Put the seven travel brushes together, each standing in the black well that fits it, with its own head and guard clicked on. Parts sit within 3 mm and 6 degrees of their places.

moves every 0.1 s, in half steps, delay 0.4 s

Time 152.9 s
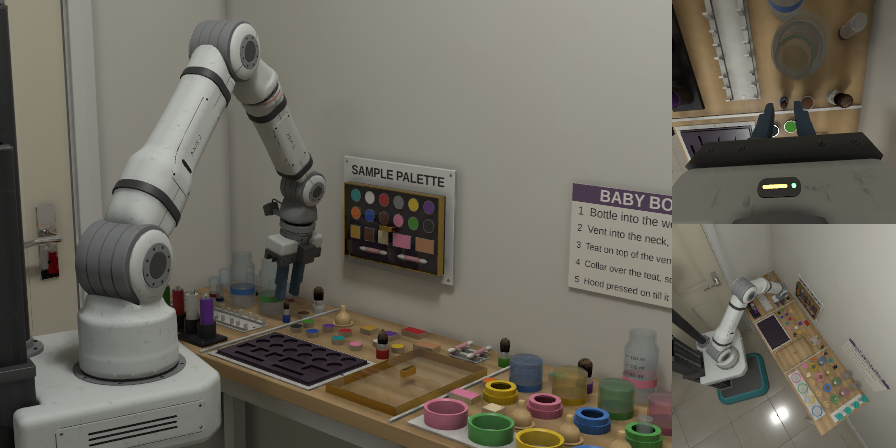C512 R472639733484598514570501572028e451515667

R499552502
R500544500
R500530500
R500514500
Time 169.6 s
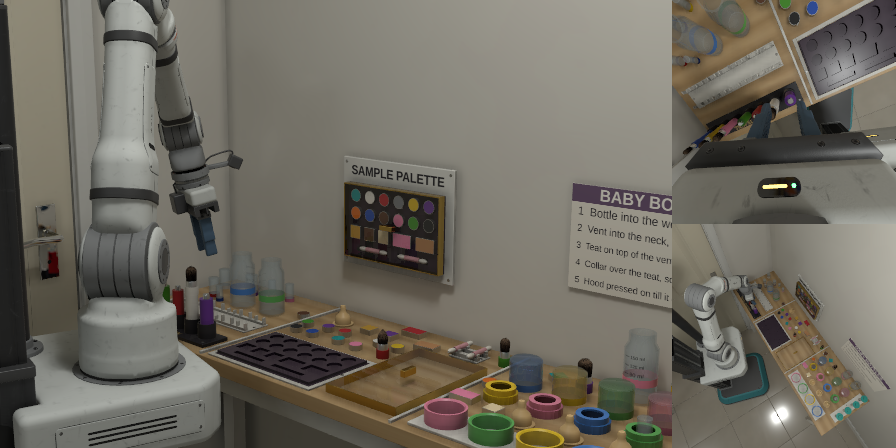C512 R440610707516598508542500409037e423491632

R628524443496504503500
R629524444498504504500
R629524444498504504500
R629522444497504501500
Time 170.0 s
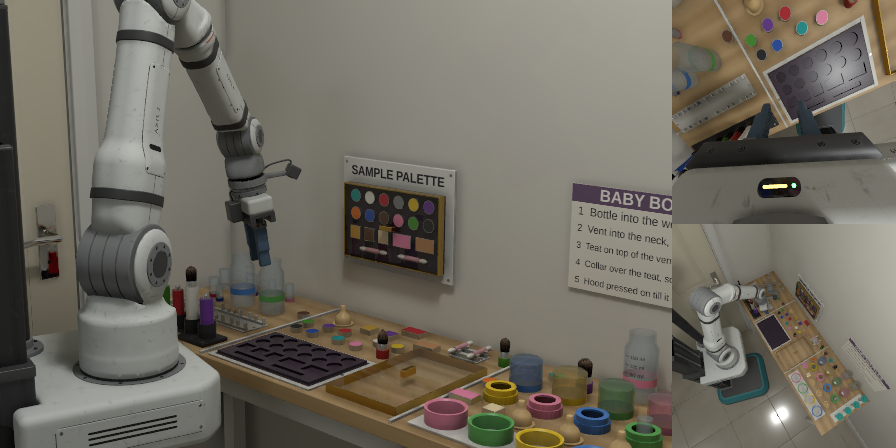C512 R469614694513599507540501408037e433491630

R628522443497504501500
R628524443498504504500
R628524443498504504500
R629524444496504503500
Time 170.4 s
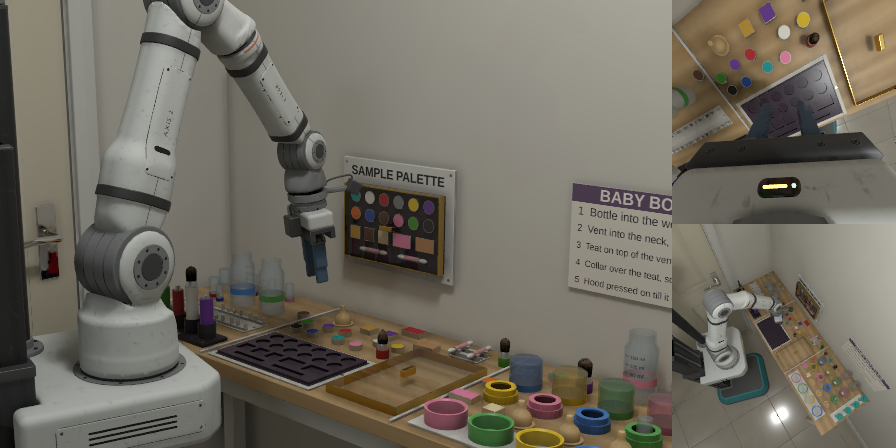C512 R491618684510599505537501407037e442493632

R629522444497504501500
R629524444498504504500
R629524444498504504500
R629524444498504504500
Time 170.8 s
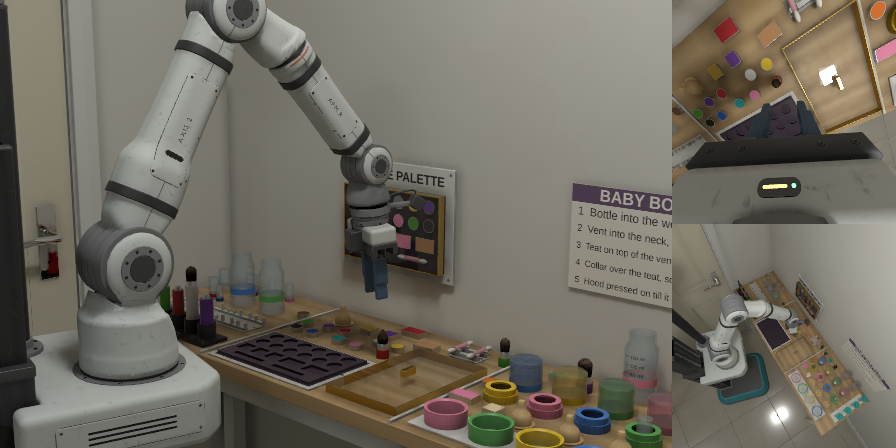C512 R521623672507600504535501406037e462501632

R628522443
R628524443496504503500
R628524443496504503500
R627524445498504504500
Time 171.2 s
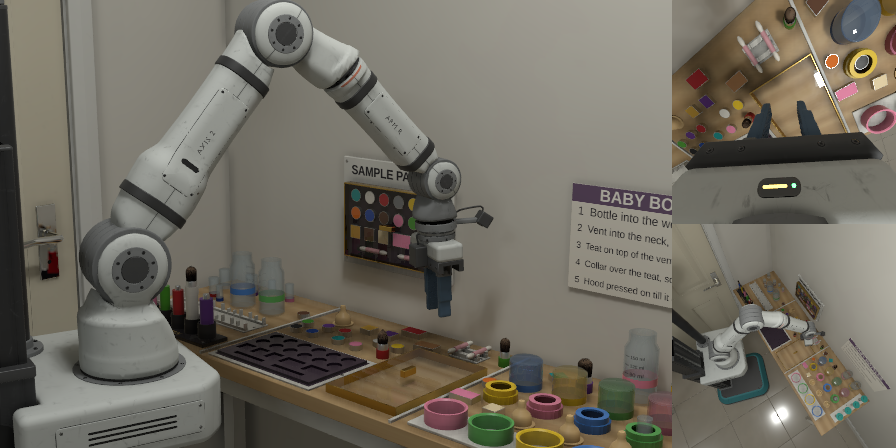C512 R547627660504600502532501405037e480512630

R621522447499504502500
R609520454499504502500
R591516460
R565512471499502502500
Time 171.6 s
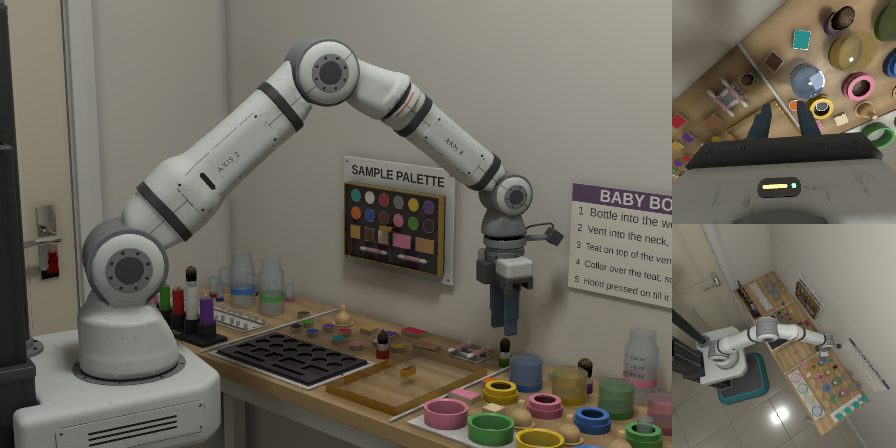C512 R570631651502600501530500405037e493523628

R542506481
R520504492
hold
R500500500
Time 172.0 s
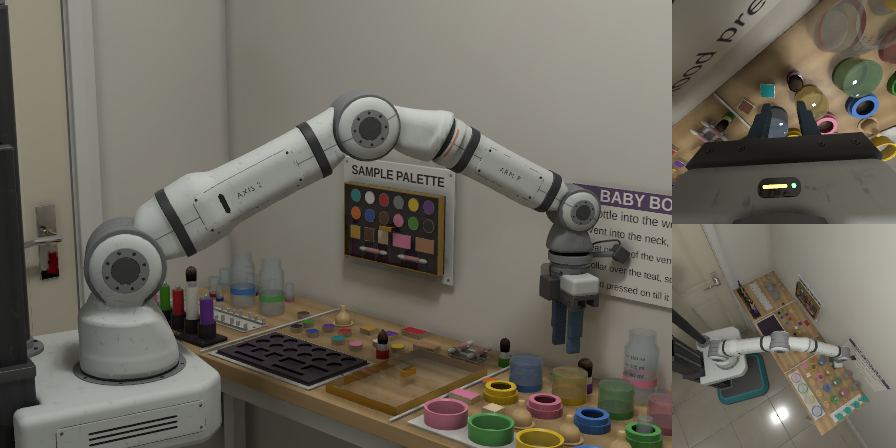C512 R594636640499600501528501404037e510547623

hold
hold
hold
hold
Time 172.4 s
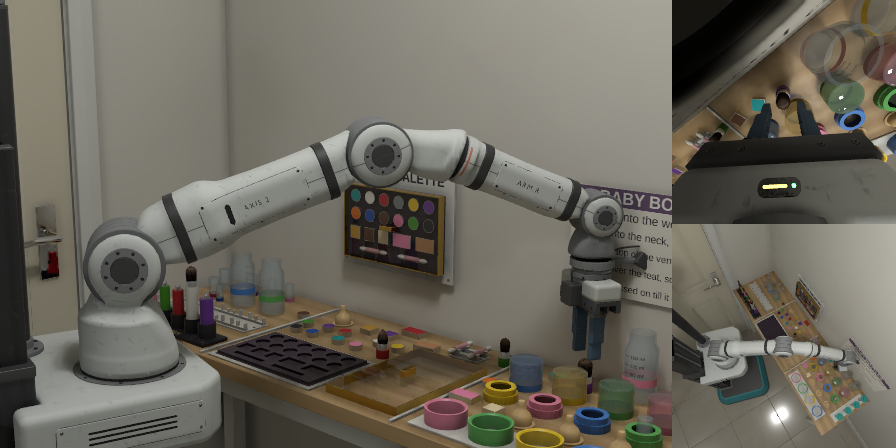C512 R598637638499600500527501404037e511550622

R499516502
R501536503
R501558503
R501566503
R499558502
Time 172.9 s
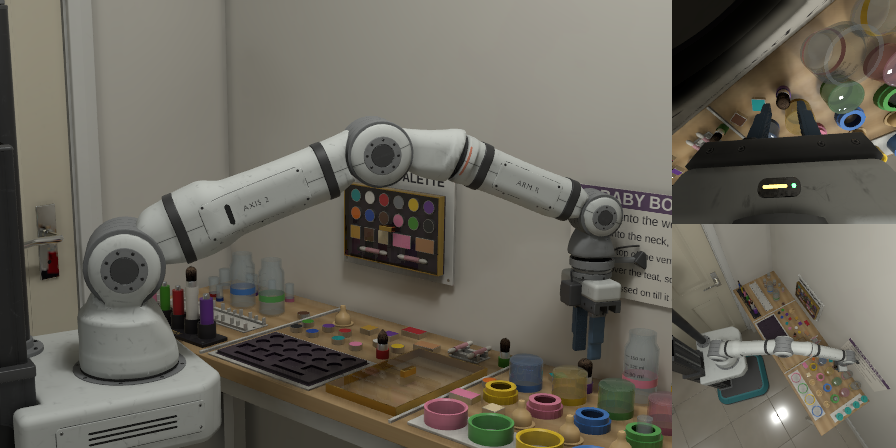C512 R598637638499600500527501404037e511550622

R500540500
R500518500
hold
hold
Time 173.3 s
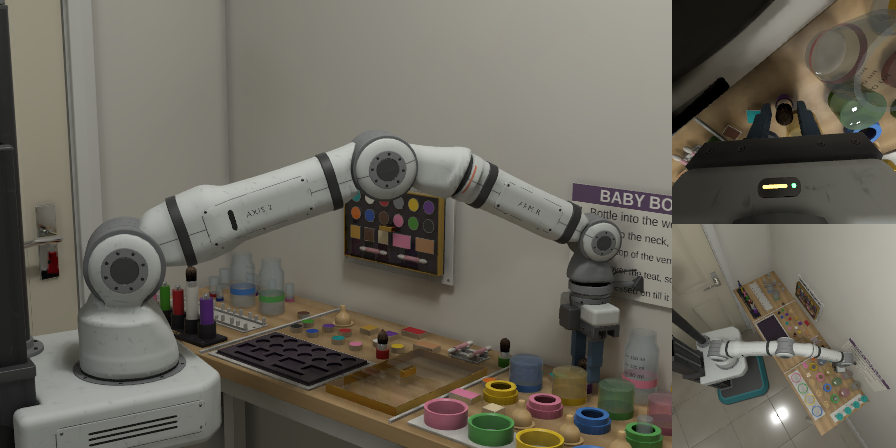C512 R598648639499600500527501404037e513555623

R498498499500500500482
hold
hold
R500500500
hold
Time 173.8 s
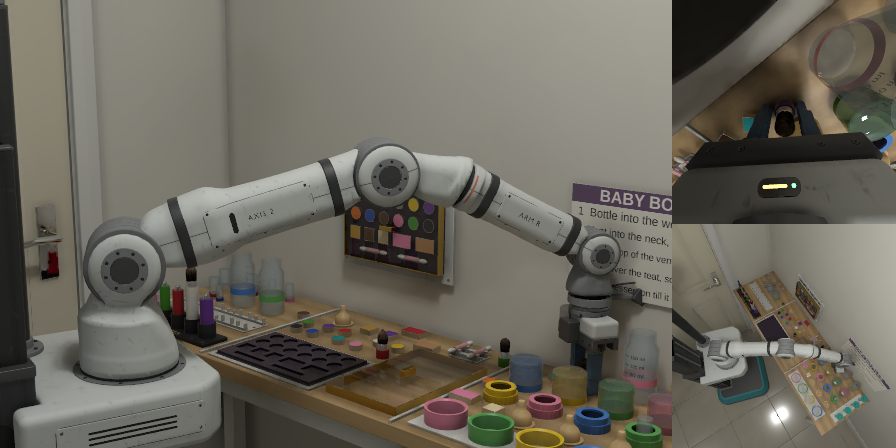C512 R598652639499600500527501404037e514558623

hold
hold
hold
R500480500
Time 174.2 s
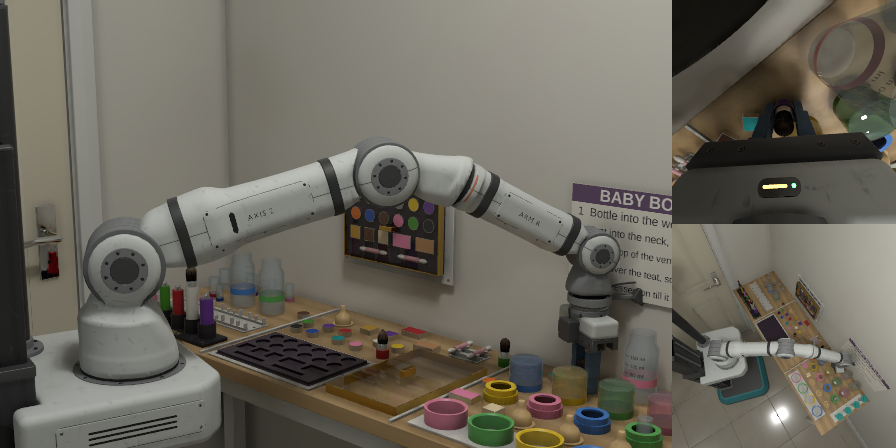C512 R598652639499600500527501404027e514558623

R500456500
R500430500
R497418501
R484426505
R464440512500502500500
R430458529500504500500
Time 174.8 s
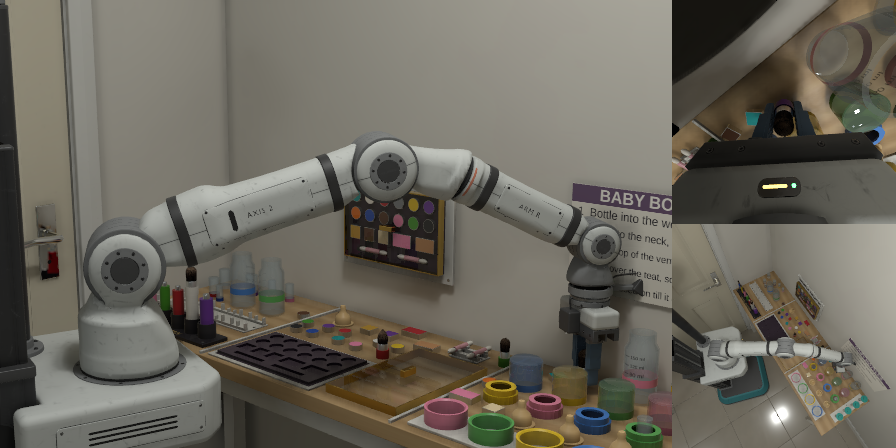C512 R598644639499600500527500404027e513554623

R400468544500506500500
R377478552499508502500
R370484553499508502500
R368492552499508502500
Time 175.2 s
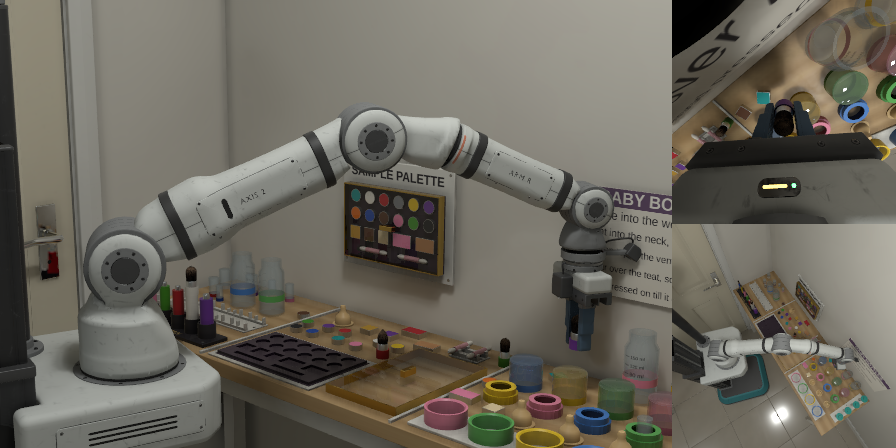C512 R593633641499600500526500404027e509545623

R367496554500508500500
R367496554502508501500
R367496554501508503500
R369496555501508503500
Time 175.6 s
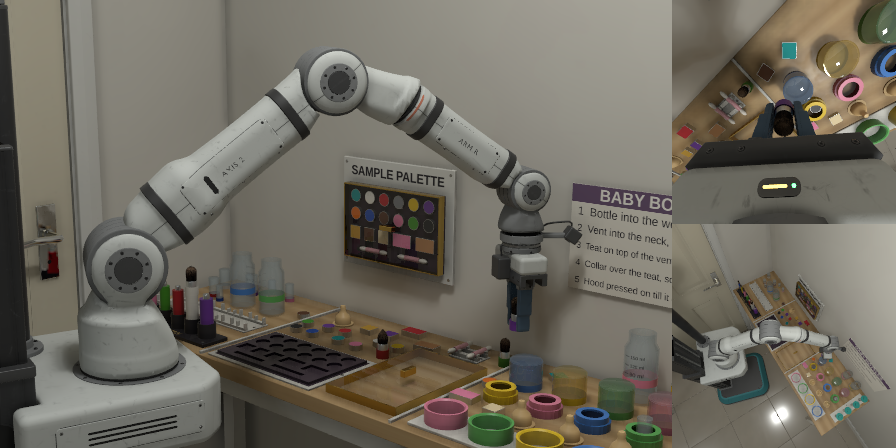C512 R565629652499600500520500402027e490520628

R369496555499508502500
R369494555500508500500
R369494555500508500500
R367496554501508503500
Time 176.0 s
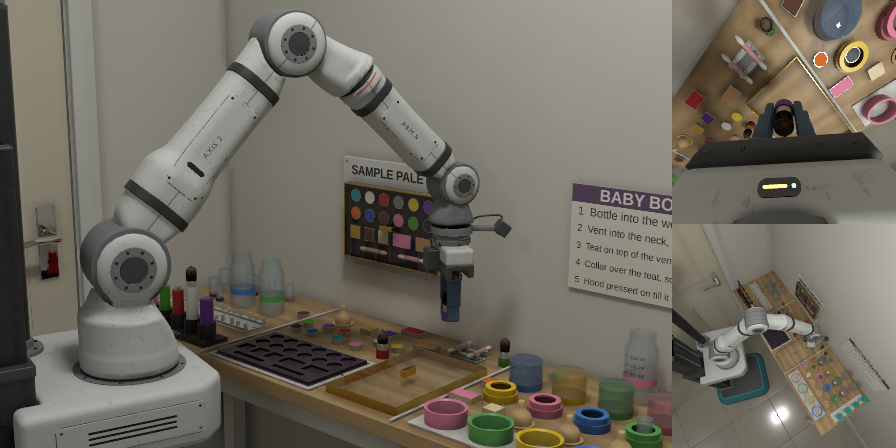C512 R538628663499600500515500401027e475508632

R367496554501508503500
R369496555501508503500
R369494555502508501500
R370494557502508501500
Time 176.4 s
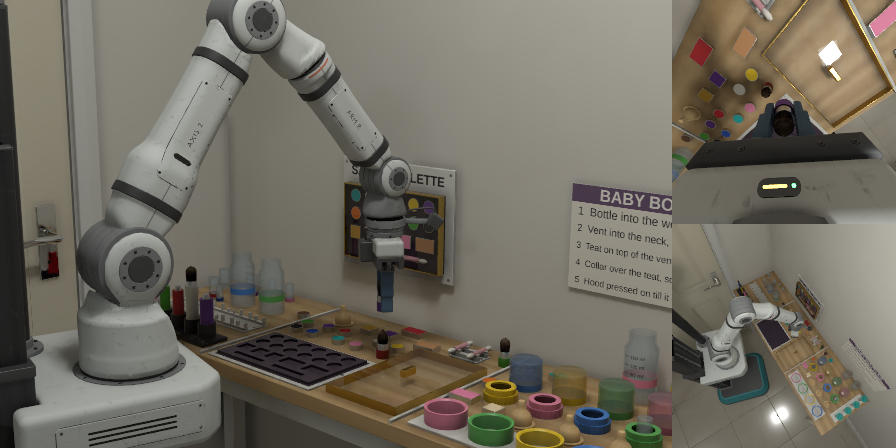C512 R511627674500600499509499400027e460501636

R368496556501508503500
R368496556501508503500
R368496556501508503500
R368496556499508502500
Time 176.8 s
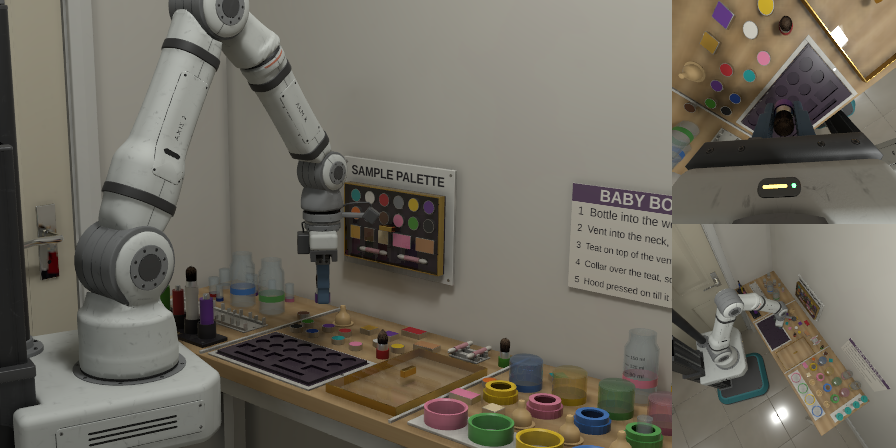C512 R487626683500600500504500400027e449497637

R373498555499508502500
R390502550502508501500
R408506541502506501500
R438510528501504503500
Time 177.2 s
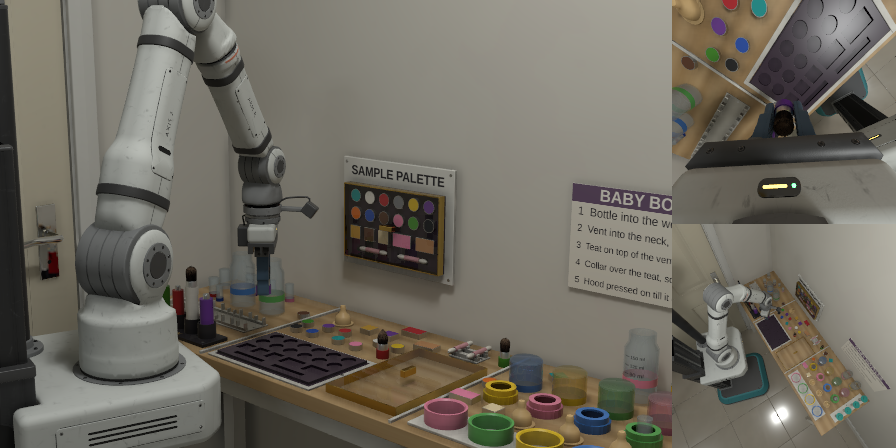C512 R457625695500600499498499400027e434495641

R463512519
R484508509
hold
hold
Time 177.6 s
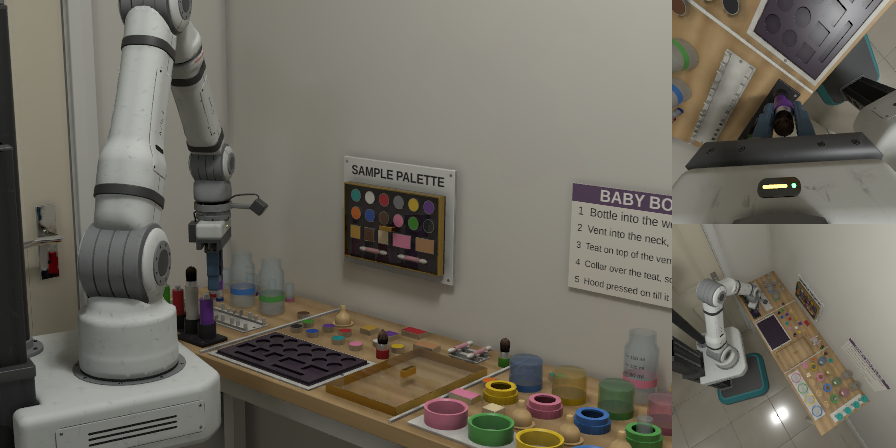C512 R439626702500600499494499400027e428495644

hold
hold
hold
R502506501
R504514500501500498500
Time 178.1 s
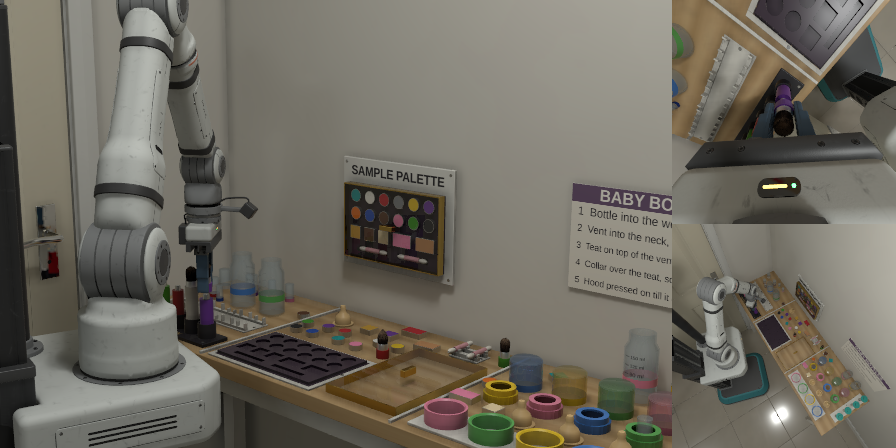C512 R436627704499600500493500400027e426496646

R504518502
R502516501
R500516500
R501520498
R500522500
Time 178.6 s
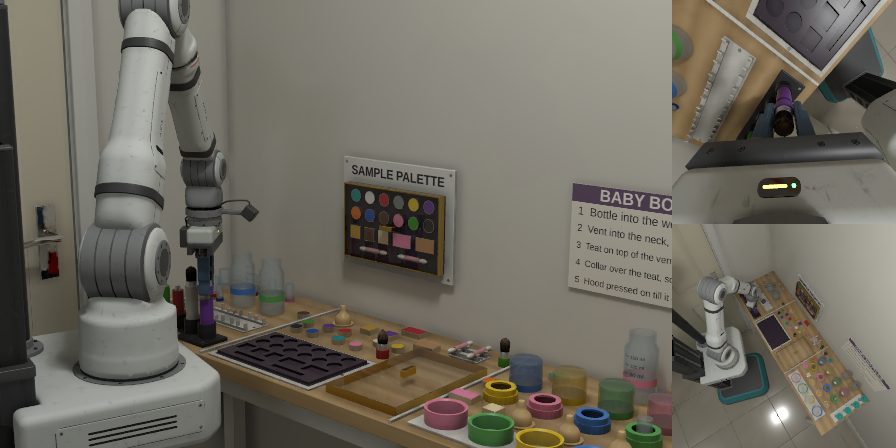C512 R436629704499600500493500400027e427497647

R500522500
hold
R502522501
hold
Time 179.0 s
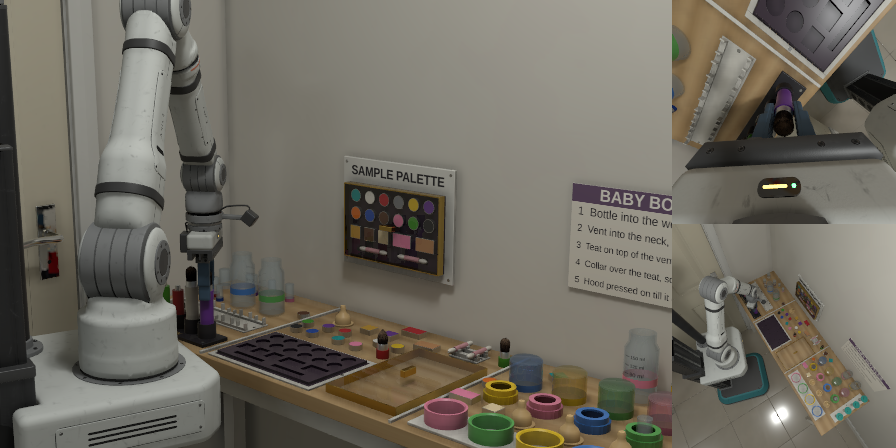C512 R436631704499600500493500400027e427498649

hold
R503510499
R503502499498500499512
R503500499
hold
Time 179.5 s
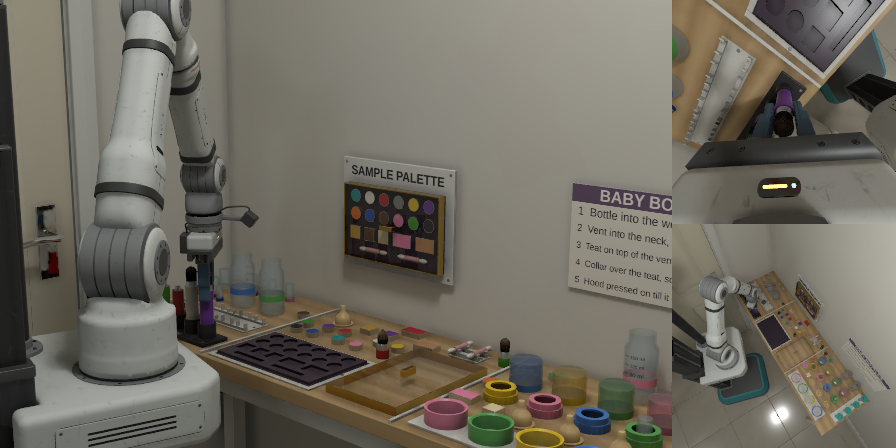C512 R436631704499600500493500400027e427498650

R500498500
hold
hold
hold
